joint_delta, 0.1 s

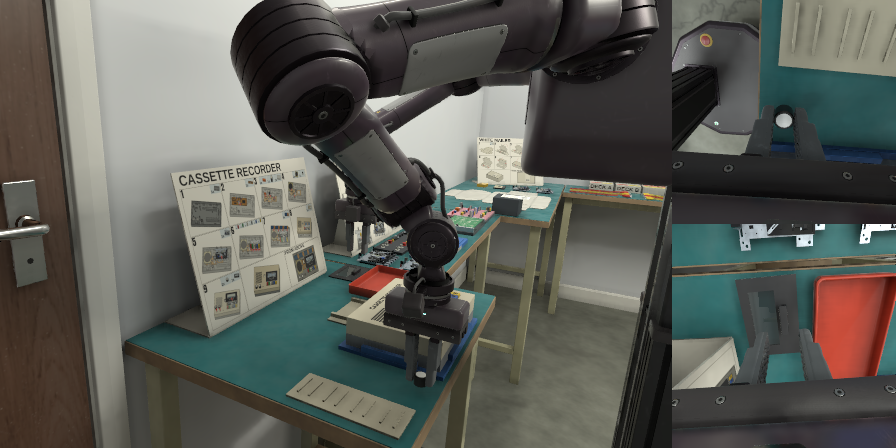R joints 93 33 -125 80 -57 7 47, 529 -230 855, 0 0 -100, -100 -3 0, 29. L joints 72 50 -123 130 -58 -38 72, 225 176 814, 0 0 -100, 100 -1 0, 19. Torso joints 790. Base. Camera 63 758 1183, 46 -86 -24, -88 -48 3

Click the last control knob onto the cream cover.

R500500500499500500499500 L535460547550398537626482
